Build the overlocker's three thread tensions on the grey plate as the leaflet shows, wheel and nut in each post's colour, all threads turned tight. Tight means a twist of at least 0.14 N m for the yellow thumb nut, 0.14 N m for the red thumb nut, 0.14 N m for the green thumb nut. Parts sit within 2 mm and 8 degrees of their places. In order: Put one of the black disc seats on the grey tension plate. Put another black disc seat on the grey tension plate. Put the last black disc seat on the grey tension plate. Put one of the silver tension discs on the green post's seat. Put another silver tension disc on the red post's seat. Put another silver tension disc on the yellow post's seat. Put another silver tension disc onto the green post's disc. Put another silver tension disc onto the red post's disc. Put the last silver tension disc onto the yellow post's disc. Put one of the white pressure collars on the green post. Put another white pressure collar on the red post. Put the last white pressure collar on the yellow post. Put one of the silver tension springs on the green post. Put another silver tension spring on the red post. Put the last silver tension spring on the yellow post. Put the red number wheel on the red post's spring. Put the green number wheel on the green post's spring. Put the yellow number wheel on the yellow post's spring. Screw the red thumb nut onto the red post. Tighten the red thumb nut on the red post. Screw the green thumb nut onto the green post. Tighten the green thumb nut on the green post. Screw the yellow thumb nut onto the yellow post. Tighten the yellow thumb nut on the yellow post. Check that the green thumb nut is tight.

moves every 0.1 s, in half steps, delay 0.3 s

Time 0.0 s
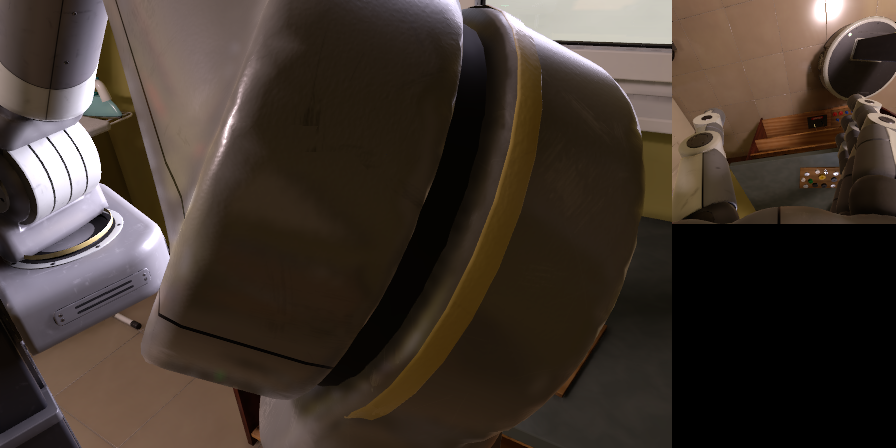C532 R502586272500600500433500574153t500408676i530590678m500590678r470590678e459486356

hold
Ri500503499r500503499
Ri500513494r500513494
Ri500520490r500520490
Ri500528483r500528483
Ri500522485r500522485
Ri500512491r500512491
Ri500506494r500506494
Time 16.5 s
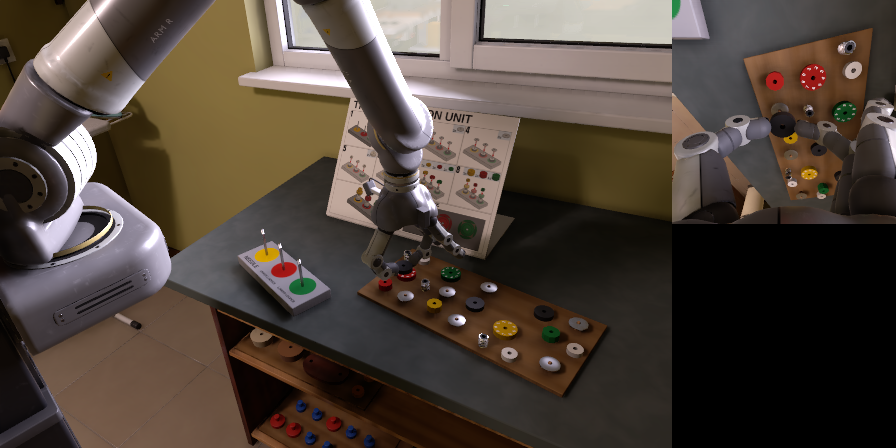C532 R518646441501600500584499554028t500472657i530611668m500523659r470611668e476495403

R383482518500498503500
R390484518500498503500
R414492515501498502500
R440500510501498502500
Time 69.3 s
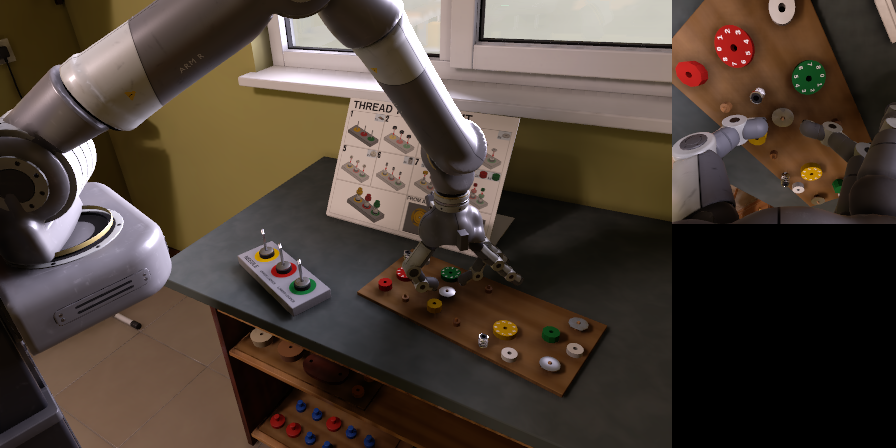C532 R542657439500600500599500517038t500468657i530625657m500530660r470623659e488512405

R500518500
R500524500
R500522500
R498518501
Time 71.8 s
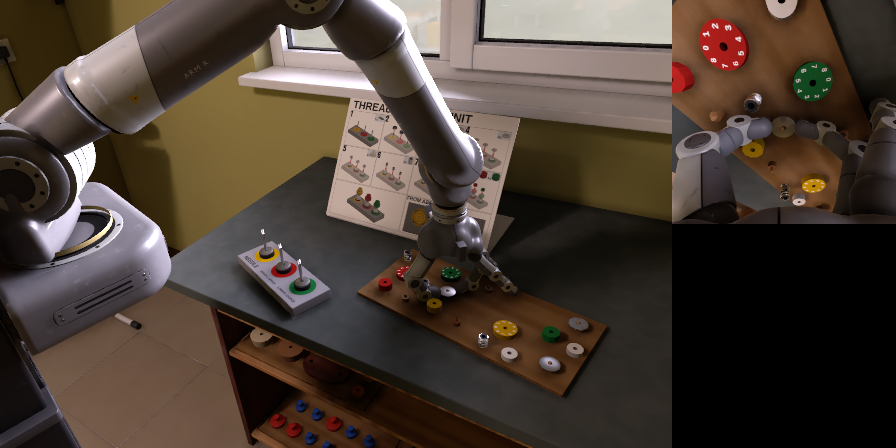C532 R542662439501600500598499518026t500473658i530611667m500523660r470618663e490515407

R500494500
R500492500
R500488500
R498482501
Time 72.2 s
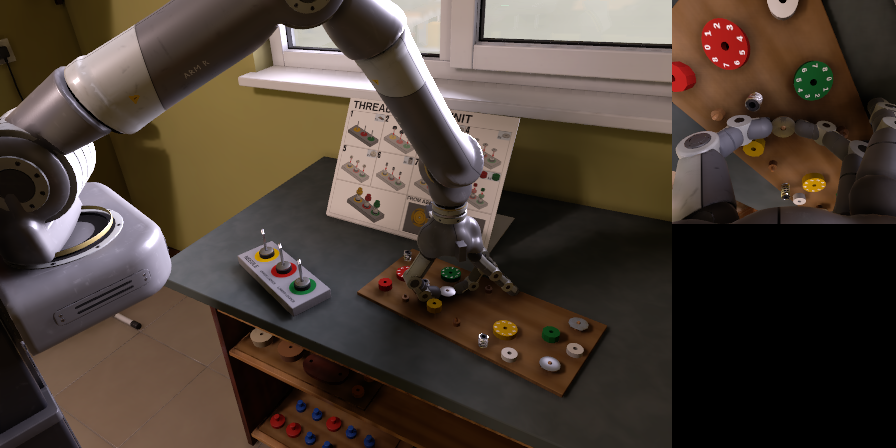C532 R542662439501600500598499518026t500473658i530610667m500523660r470617663e490515406

R482468503500496500500
R462454506500492500500e476454491
R430454510500486500500e465442494
R402466514498482501500
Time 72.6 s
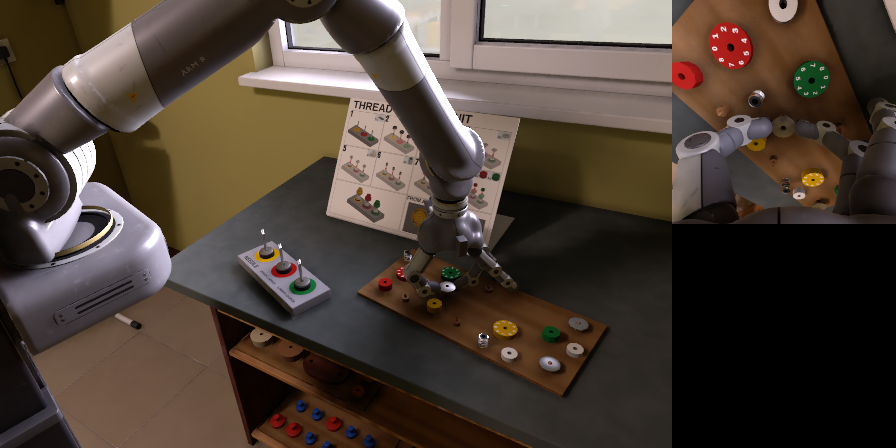C532 R541659439500600500598500518026t500473658i530610667m500523660r470617664e489513406

R386472516498482501500
R385472517500482500500
R384470515501482502500
R385472514500482503500
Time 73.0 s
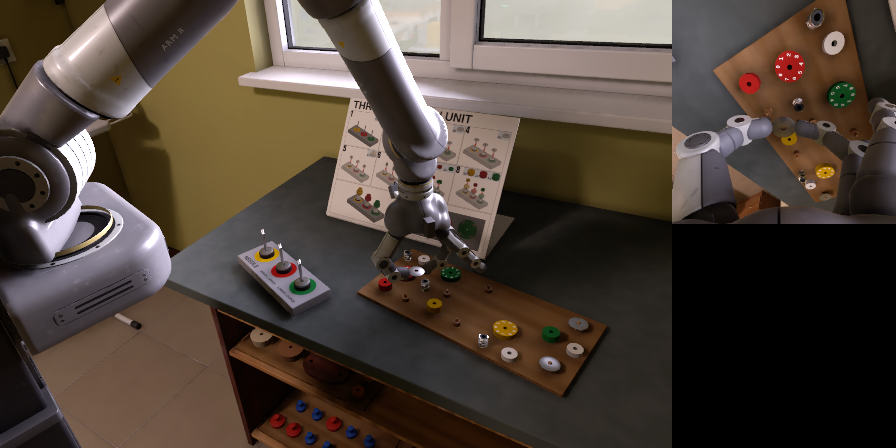C532 R524650442501600500596499529026t500473658i530610667m500523660r470617664e481501406

R386472516500480503500
R385472517498480501500
R386474516498482501500
R396482516500482503500
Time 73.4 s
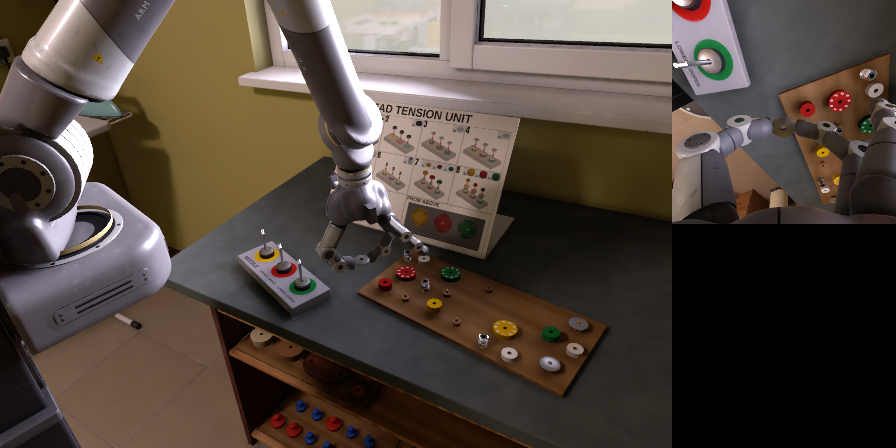C532 R499644445501600500591499542026t500473658i530610667m500523660r470617664e469489409

R426502511500486503500
R456522505500490503500
R480520503500494503500
hold
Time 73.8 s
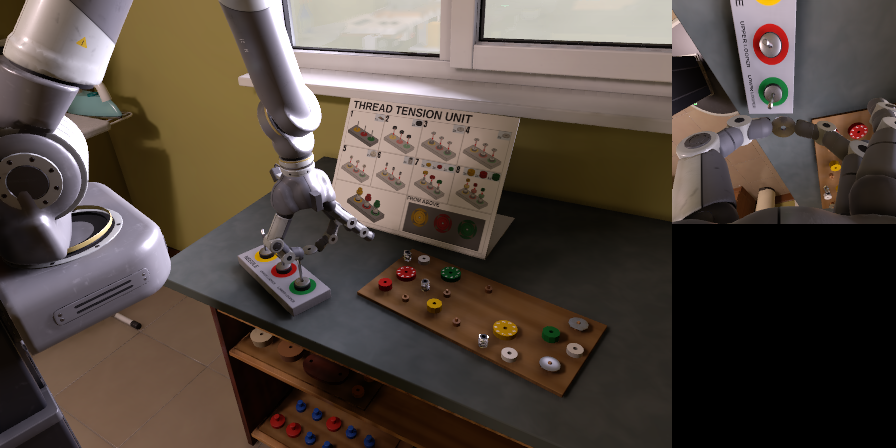C532 R475639449501600500584499555026t500473658i530610667m500523660r470617664e455480414

hold
hold
hold
hold
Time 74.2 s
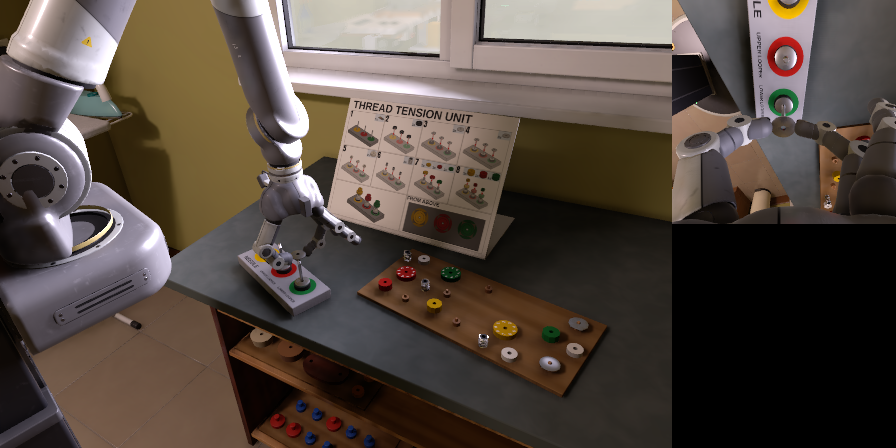C532 R471642449500600500582500557026t500473658i530610667m500523660r470617664e455481418

R500504500
R500508500
R500510500
R500510500
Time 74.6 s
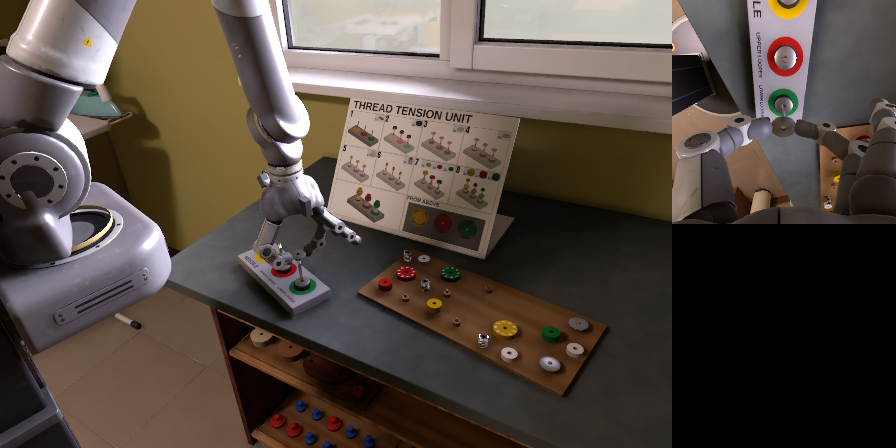C532 R471642449500600500582500557026t500473658i530610667m500523660r470617664e455481417

R500510500
R500514500
R499530498
R499546498
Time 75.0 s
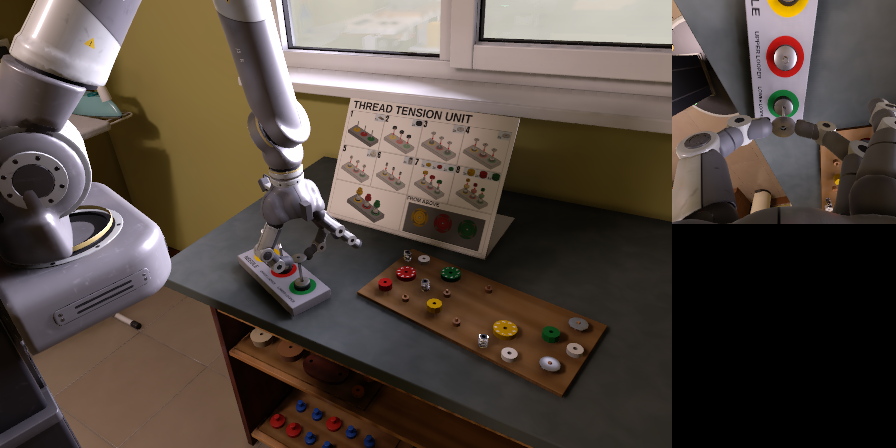C532 R471644449500600500582500557026t500473658i530610667m500523660r470617664e456482419

R500550500
R500542500t500501500
R500524500m500499500
R500508500t500499500m500501500
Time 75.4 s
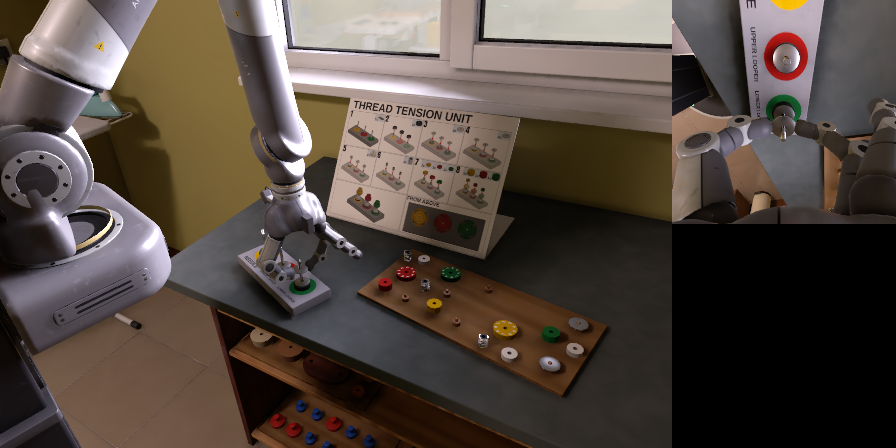C532 R471652449499600500582501557026t500474658i530610667m500523660r470617664e459486425

Rt500498500m500502500
R500500500t500496500m500504500
Rt500495500m500504499
Rt500497500i500505497m500504500r500503498
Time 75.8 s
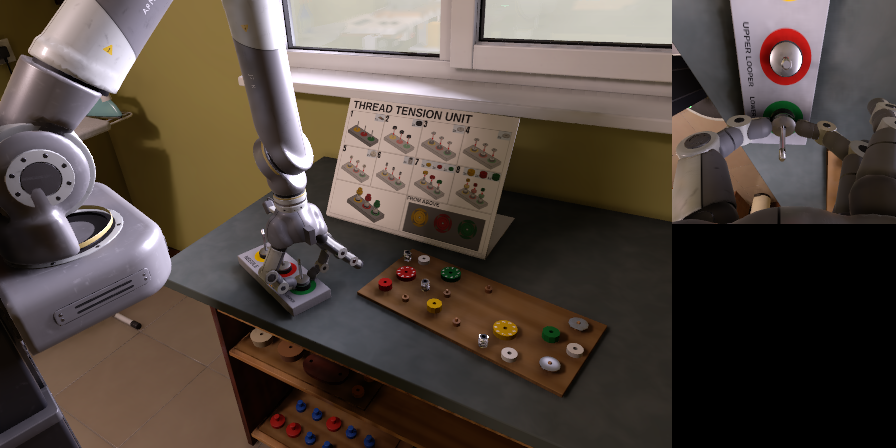C532 R471657449500600500582500557028t500473658i530610667m500524660r470617664e461491430

Ri500509494r500505495
Ri500511492r500506494
R500496500i500509493r500506495
R500486500t500499500i500506495m500501500
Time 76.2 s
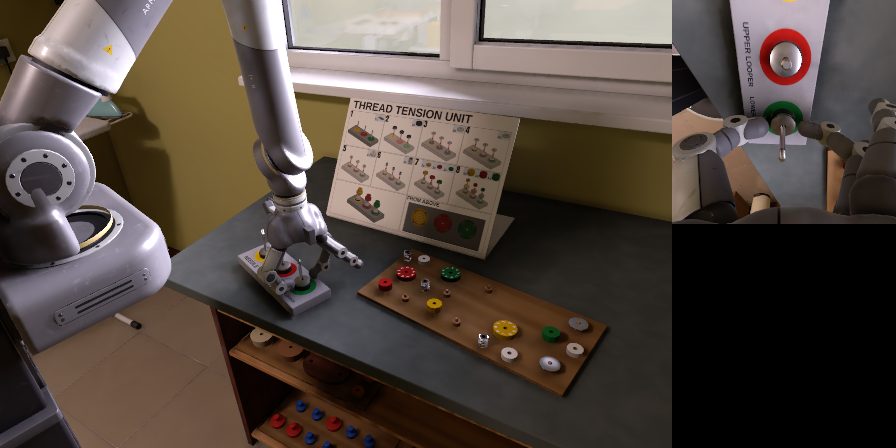C532 R471657449500600500582500557036t500469658i530613666m500528660r470617663e461491430

R503468498r500502498
R511450494m500501500e492464446
R534442479500504500500i500501499r500501499e501464422
R562446463500508500500i500501499r500505496e511472412
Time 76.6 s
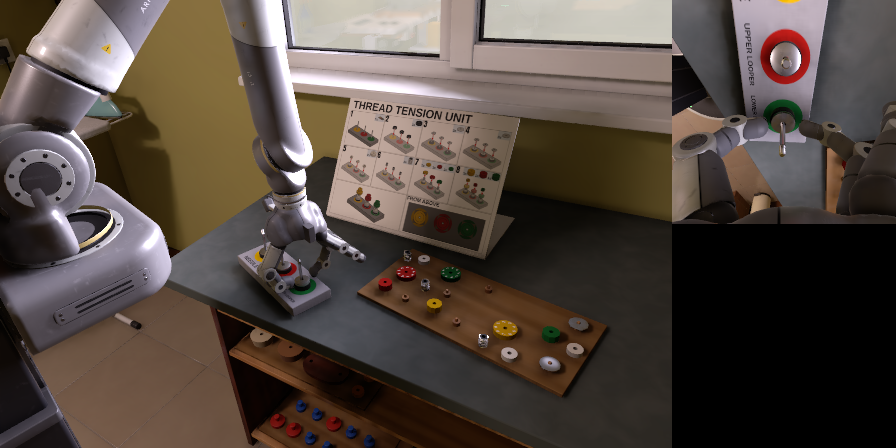C532 R472654449500600500582500557037t500468658i530623658m500529660r470625657e460490429

R585470451500512500500r500505496e528494421
R597498446500514500500r500502498
R601514444500516500500
R601514441500516500500r500501499
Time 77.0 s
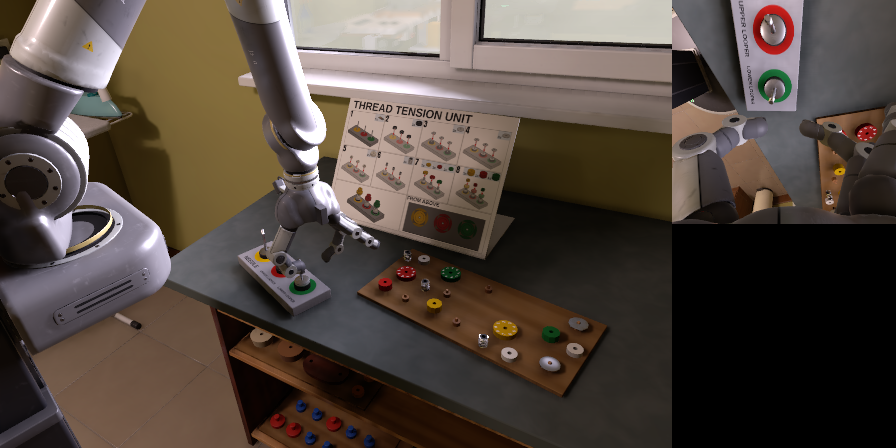C532 R481643444501600500584499554038t500468658i530624657m500529660r470624658e459483414

R601512441500516500500
R602514443500516500500
R602514443500516500500
R601514444499516498500
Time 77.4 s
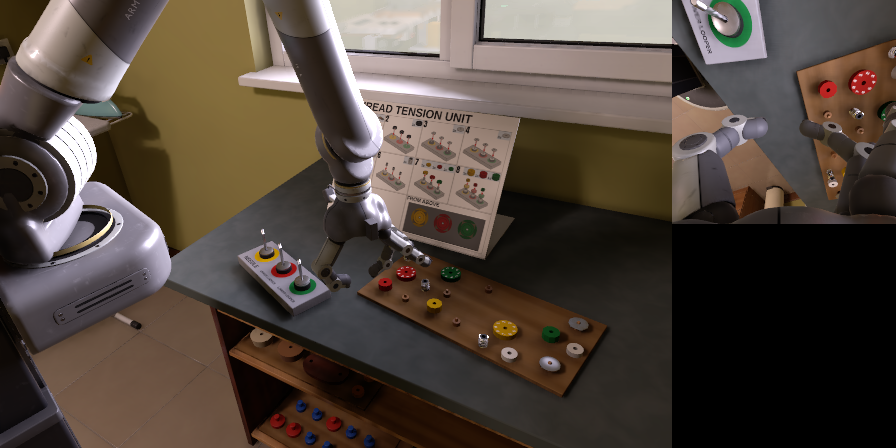C532 R503645431500600500590500544038t500468658i530624657m500529660r470623659e469487401

R601512441500518497500
R601512441500518497500
R601514441499516498500e534548462
R601514444499516498500
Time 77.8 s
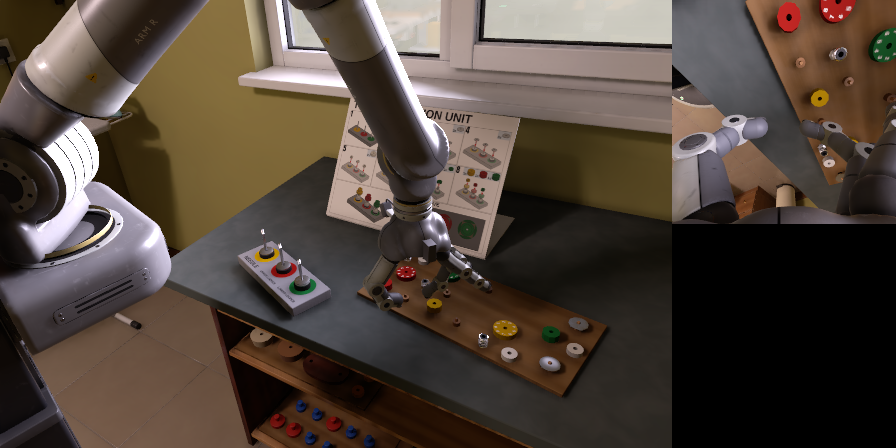C532 R525648418499600500595501532038t500468658i530624657m500529660r470624658e478495391

R601514444499516498500
R601512444500516497500
R598514444500516497500
R593514444500516497500
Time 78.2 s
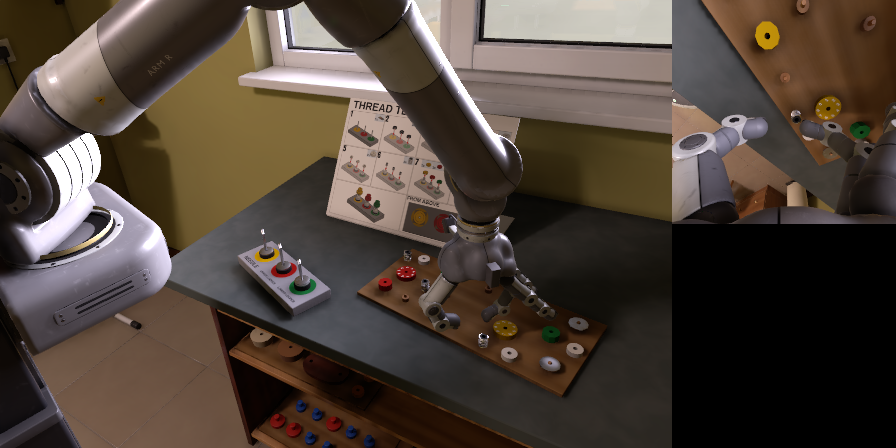C532 R548651405499600500598501519038t500468658i530624657m500529660r470624658e486506383

R573516460499514498500
R548518474499510498500
R523514488
hold
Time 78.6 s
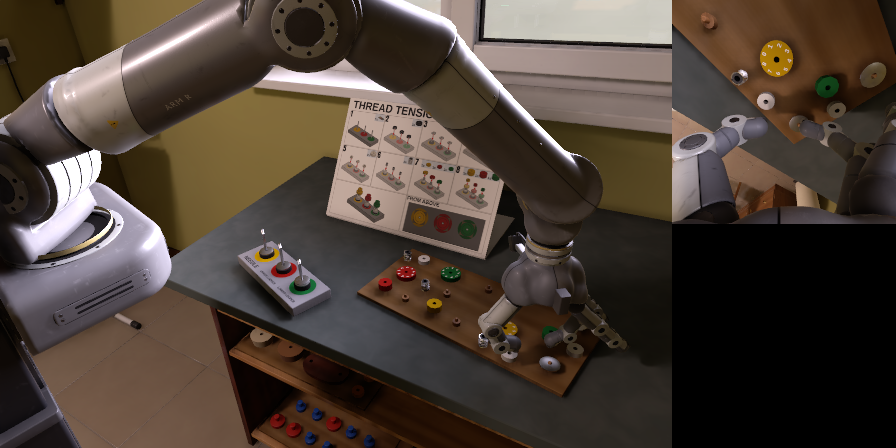C532 R568654392499600500600501507038t500468658i530624657m500529660r470624658e493520378

hold
R500498503
R501500502
R500508500
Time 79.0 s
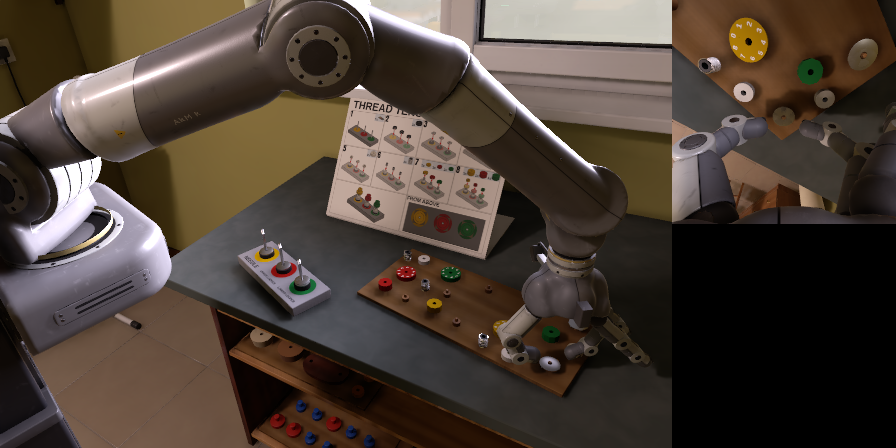C532 R573657390500600500600500504038t500468658i530624657m500529660r470624658e496527378

R498516501
R500522503
R501524502
R500520500
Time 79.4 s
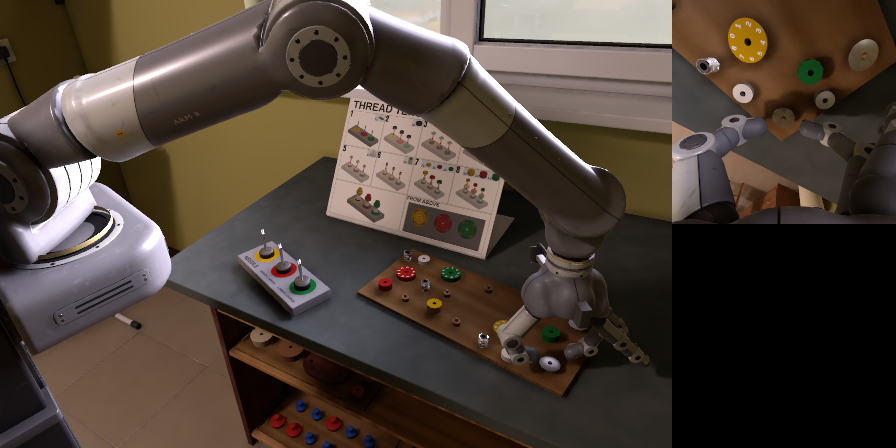C532 R573658390500600500600500504038t500468658i530624657m500529660r470624658e496527378

R500512500
hold
hold
Rt500504500m500497500r500501499
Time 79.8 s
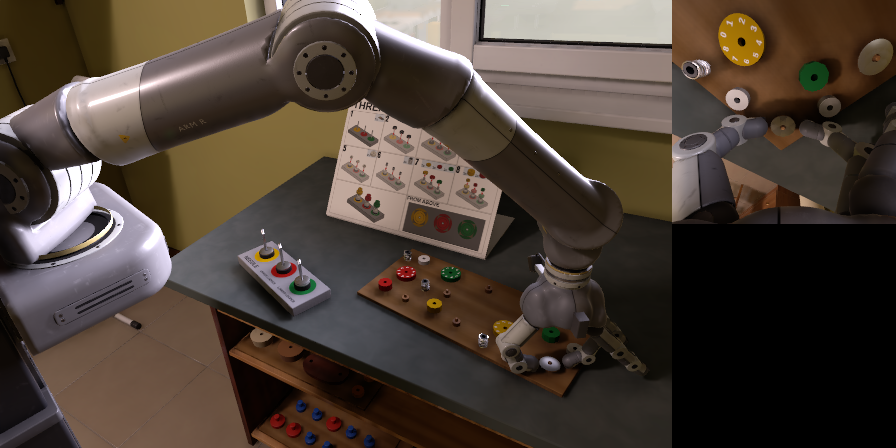C532 R573662390500600500600500504038t500468658i530624657m500529660r470624658e497531379

Rt500505500m500495500
Rt500505500
Rt500504500m500495500
Rm500495500
Rt500498500i500500501m500499500
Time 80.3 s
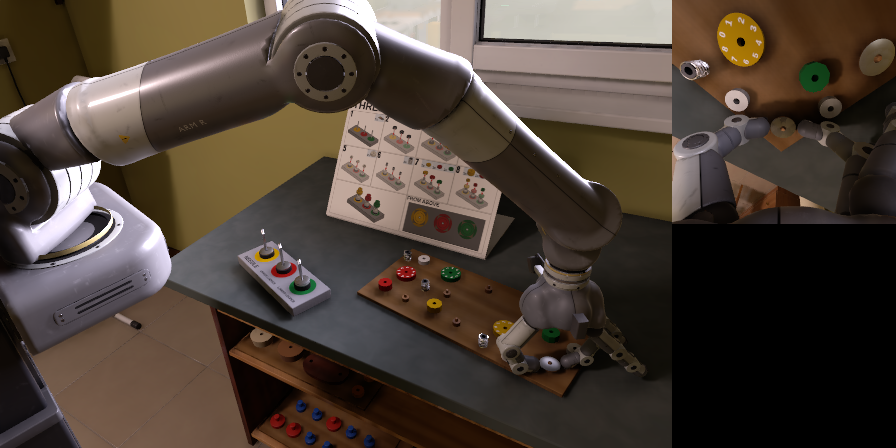C532 R573663390500600500600500504032t500471658i530624657m500526660r470623659e497531379

Rt500499499i500496503m500498499r500499501
Rt500501499i500494505m500497499r500497503
Ri500493506r500496503
Ri500495504r500496503
Rt500502500i500494505r500497503
Ri500493505r500495504
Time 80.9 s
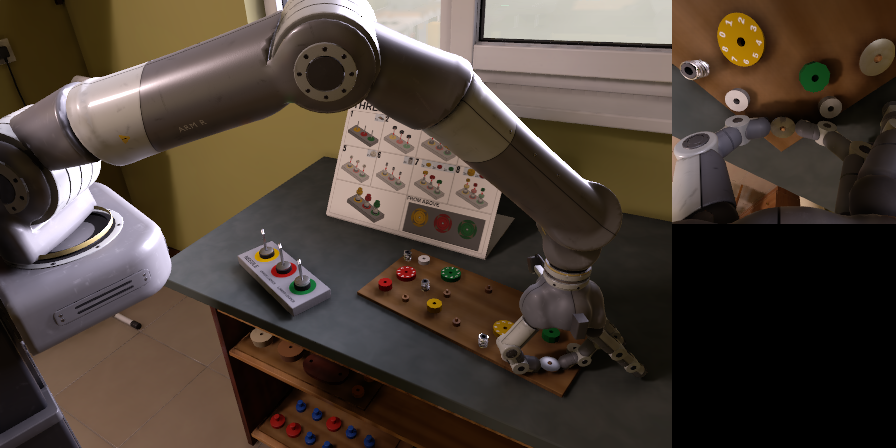C532 R573663390500600500600500504029t500472657i530621660m500523660r470622660e497531379

R500498500r500495504
R500496500r500497502
R500494500
R500492500
